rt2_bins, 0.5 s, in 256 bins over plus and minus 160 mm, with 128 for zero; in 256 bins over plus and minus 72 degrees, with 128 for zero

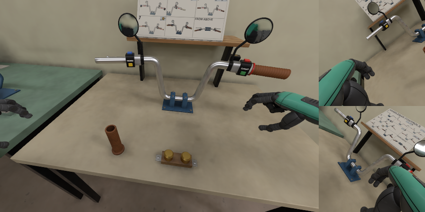R 423 -340 179, 43 17 -89, 83 32 46, 54, tips 15 12 124, 23 81 125, 6 81 125, -10 41 66, -22 40 59. L 423 340 185, 40 -19 -90, -85 29 -44, 63, tips 15 -8 124, 23 -86 126, 7 -86 125, -10 -41 66, -22 -39 59. Base. Head -6 26. Camera 196 -9 428, 77 -9 -64, -10 -100 2

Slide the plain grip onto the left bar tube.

0 128 128 128 128 128 128 114 128 128 128 128 128 128 128 128 128 128 128 128 128 128 128 141 50 123 99 159 130 92 128 131 128 128 128 127 128 127 128 128 128 127 128 128 128 128 128 128 128 128
